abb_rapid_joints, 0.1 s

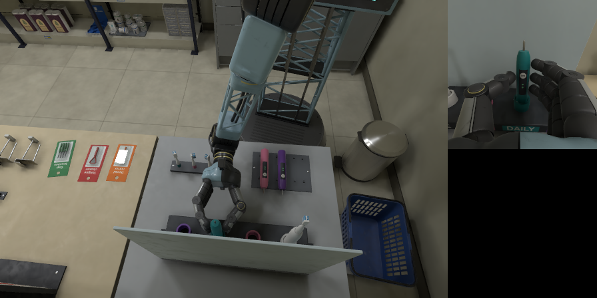R joints 4 80 -13 100 -20 -93 103, 861 -83 122, 97 24 -1, 24 -97 -2, 28, tips 0 -26 175, 30 25 178, 0 26 178, -30 27 178. Torso joints 690. Camera 1021 13 803, -48 -19 -85, -32 95 -3
MoveAbsJ [4.1,80.2,-12.6,99.6,-19.9,-93.5,103.0], vmax, fine, tool0;
g_MoveTo 28.0;
Set_thumb [0.0,-25.7,174.7];
Set_index [30.3,24.9,177.8];
Set_middle [0.0,25.7,177.9];
Set_ring [-30.3,26.6,177.7];
Set_torso [690.3];

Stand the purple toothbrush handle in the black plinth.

g_MoveTo 36.8;
Set_thumb [0.0,-31.0,175.7];
Set_index [30.3,28.6,177.8];
Set_middle [0.0,28.6,177.9];
Set_ring [-30.3,29.5,177.7];
